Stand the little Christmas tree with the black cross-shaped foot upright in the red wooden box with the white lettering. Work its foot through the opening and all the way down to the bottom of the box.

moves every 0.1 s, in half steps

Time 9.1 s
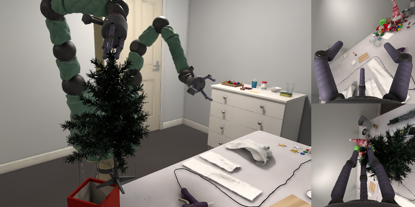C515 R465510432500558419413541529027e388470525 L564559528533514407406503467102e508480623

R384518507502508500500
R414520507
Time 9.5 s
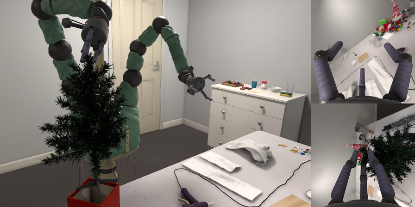C515 R449513433498559419415541532027e377469530 L564559528533514407406503467102e508480623

hold
hold
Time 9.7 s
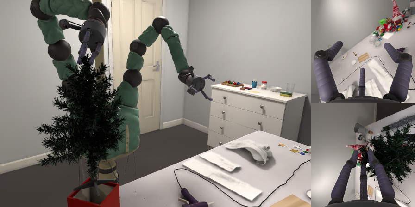C515 R448514433498559419414541532027e376469531 L564559528533514407406503467102e508480623

hold
hold
hold
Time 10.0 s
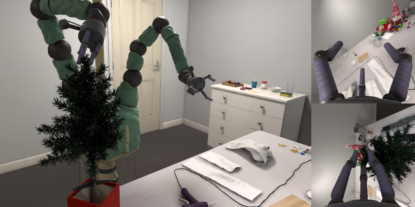C515 R448514433497559419414541532027e376469531 L564559528533514407406503467102e508480623

hold
R500496502
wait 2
R498506502
R498518504
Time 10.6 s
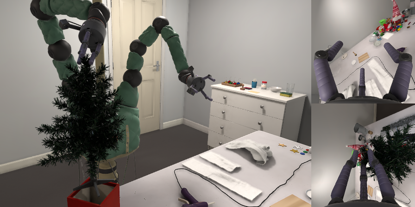C515 R448514433498559419415541532027e376469531 L564559528533514407406503467102e508480623

R496528504
R496534502
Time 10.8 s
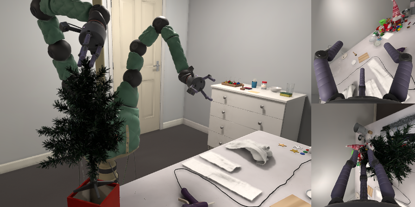C515 R448517433498559419414541532027e377470530 L564559528533514407406503467102e508480623

R496542502
R498552502
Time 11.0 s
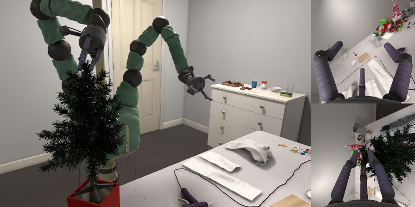C515 R447520433498559419415541532027e377470530 L564559528533514407406503467102e508480623

R498568502
R498584502
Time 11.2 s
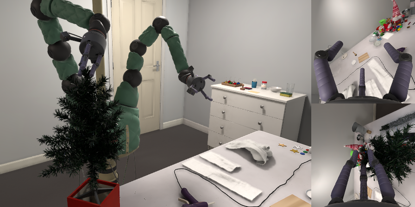C515 R448525433498559419415541532027e377470529 L564559528533514407406503467102e508480623

R498596502
R498600504
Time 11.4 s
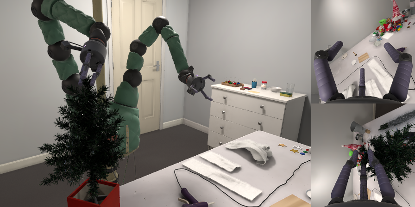C515 R448533433498558419415541532027e379470528 L564559528533514407406503467102e508480623

R498594504
R498582504
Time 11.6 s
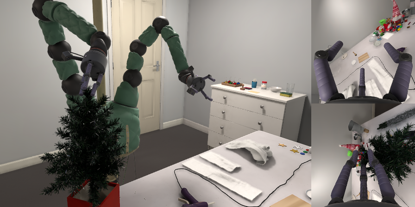C515 R448541433498558419415541532027e381470526 L564559528533514407406503467102e508480623

R496562504
R496542502
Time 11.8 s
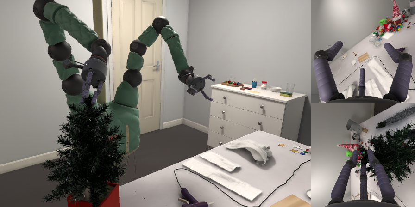C515 R448547433498559419415541532027e383471524 L564559528533514407406503467102e508480623

R498522502
hold
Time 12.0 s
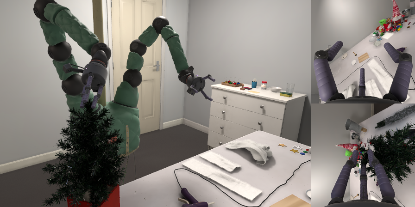C515 R448550433498559419415541532027e384471523 L564559528533514407406503467102e508480623

hold
hold
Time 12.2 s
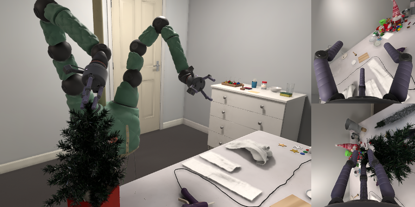C515 R448550433498559419414541532027e384471523 L564559528533514407406503467102e507480623

hold
R498498502500500500511
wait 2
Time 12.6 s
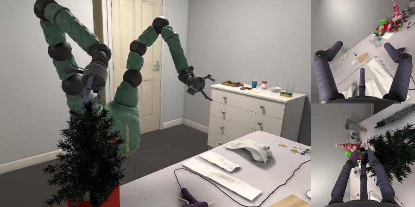C515 R448550433497559419414541532029e384471523 L564559528533514407406503467102e508480623

hold
hold
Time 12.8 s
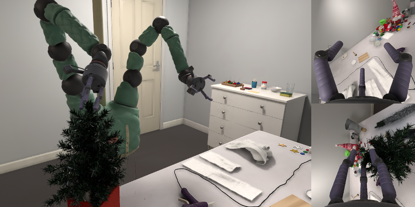C515 R448550433497559419414541532039e384471523 L564559528533514407406503467102e508480623

hold
R496490506
R497478516
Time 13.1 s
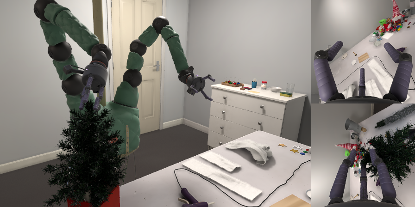C515 R448550434497559419414540532039e384471523 L564559528533514407406503467102e508480623

R499456534
R500432556
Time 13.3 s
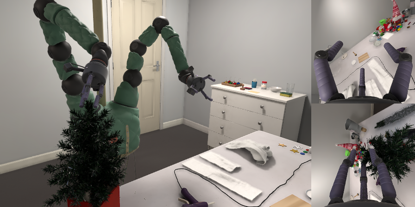C515 R448548435497559419414540532039e383471524 L564559528533514407406503467102e508480623

R500410574500502500540
R501402584500500500540
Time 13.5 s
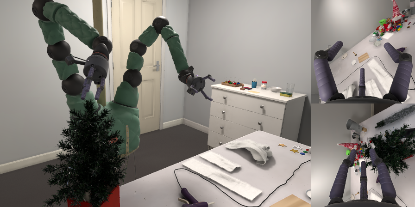C515 R448541441497559419415541532039e379470528 L564559528533514407406503467102e508480623

R500408578500500500540
R499426562500500500540
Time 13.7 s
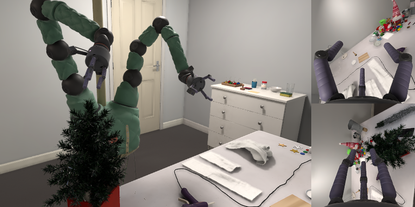C515 R448534447497558419415541532045e375470532 L564559528533514407406503467102e508480623

R499450542500500500540
R498472522502500500540
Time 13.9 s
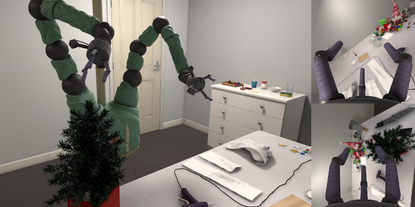C515 R448529451497559419415541532078e372470534 L564559528533514407406503467102e508480622

R497486510500500500524
hold
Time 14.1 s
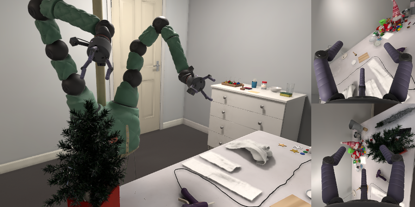C515 R448528452497559419414541532096e372470535 L564559528533514407406503467102e508480622

R498496502500500500500
hold
